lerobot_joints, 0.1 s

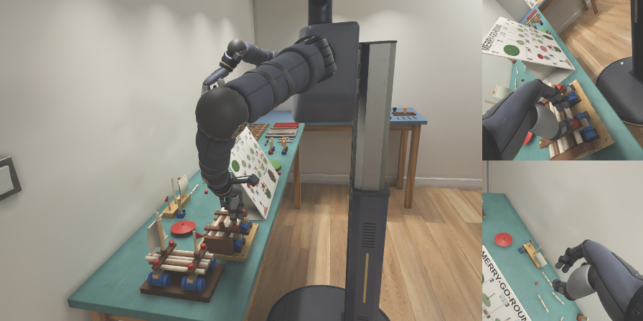R joints 79 57 -69 132 66 -78 48, 448 -151 415, 0 0 -100, 90 43 0, 20, tips 16 30 124, 24 64 126, 7 64 125, -10 40 66, -22 39 59. L joints 70 65 -123 117 91 -22 -55, 297 202 111, 0 1 -100, 1 100 1, 18, tips 16 -31 123, 23 -64 125, 7 -65 125, -10 -40 66, -21 -39 60. Torso joints 829. Base. Camera 31 1064 620, 25 -91 -33, -97 -24 -7
{"right_j1.pos": 79.3, "right_j2.pos": 57.4, "right_j3.pos": -68.9, "right_j4.pos": 132.3, "right_j5.pos": 66.4, "right_j6.pos": -78.0, "right_j7.pos": 48.4, "right_grip.pos": 20, "right_thumb_x.pos": 15.5, "right_thumb_y.pos": 29.5, "right_thumb_z.pos": 124.3, "right_index_x.pos": 24.1, "right_index_y.pos": 64.1, "right_index_z.pos": 125.7, "right_middle_x.pos": 6.7, "right_middle_y.pos": 64.3, "right_middle_z.pos": 125.1, "right_ring_x.pos": -9.6, "right_ring_y.pos": 39.9, "right_ring_z.pos": 65.8, "right_little_x.pos": -21.6, "right_little_y.pos": 39.4, "right_little_z.pos": 59.1, "left_j1.pos": 70.2, "left_j2.pos": 65.4, "left_j3.pos": -122.7, "left_j4.pos": 117.2, "left_j5.pos": 91.1, "left_j6.pos": -21.9, "left_j7.pos": -54.9, "left_grip.pos": 19, "left_thumb_x.pos": 15.8, "left_thumb_y.pos": -31.1, "left_thumb_z.pos": 123.1, "left_index_x.pos": 23.4, "left_index_y.pos": -63.8, "left_index_z.pos": 125.0, "left_middle_x.pos": 6.7, "left_middle_y.pos": -64.8, "left_middle_z.pos": 125.4, "left_ring_x.pos": -9.7, "left_ring_y.pos": -40.1, "left_ring_z.pos": 65.9, "left_little_x.pos": -21.3, "left_little_y.pos": -38.7, "left_little_z.pos": 59.5, "t1.pos": 828.8, "forward.pos": 0.0, "left.pos": 0.0, "turn_left.pos": 0.0}

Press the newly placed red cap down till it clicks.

{"right_j1.pos": 77.6, "right_j2.pos": 61.2, "right_j3.pos": -69.1, "right_j4.pos": 132.5, "right_j5.pos": 66.0, "right_j6.pos": -76.2, "right_j7.pos": 46.9, "right_grip.pos": 29, "right_thumb_x.pos": 14.5, "right_thumb_y.pos": 25.6, "right_thumb_z.pos": 124.3, "right_index_x.pos": 24.1, "right_index_y.pos": 68.1, "right_index_z.pos": 125.7, "right_middle_x.pos": 6.7, "right_middle_y.pos": 68.3, "right_middle_z.pos": 125.1, "right_ring_x.pos": -9.6, "right_ring_y.pos": 39.9, "right_ring_z.pos": 65.6, "right_little_x.pos": -21.4, "right_little_y.pos": 39.5, "right_little_z.pos": 58.7, "left_j1.pos": 72.6, "left_j2.pos": 66.6, "left_j3.pos": -124.2, "left_j4.pos": 119.0, "left_j5.pos": 92.9, "left_j6.pos": -22.1, "left_j7.pos": -56.3, "left_grip.pos": 22, "left_thumb_x.pos": 14.2, "left_thumb_y.pos": -28.3, "left_thumb_z.pos": 124.7, "left_index_x.pos": 23.5, "left_index_y.pos": -63.9, "left_index_z.pos": 124.9, "left_middle_x.pos": 6.7, "left_middle_y.pos": -64.7, "left_middle_z.pos": 125.5, "left_ring_x.pos": -9.8, "left_ring_y.pos": -40.4, "left_ring_z.pos": 66.1, "left_little_x.pos": -20.8, "left_little_y.pos": -38.8, "left_little_z.pos": 58.8, "t1.pos": 827.7, "forward.pos": 0.0, "left.pos": 0.0, "turn_left.pos": 0.0}
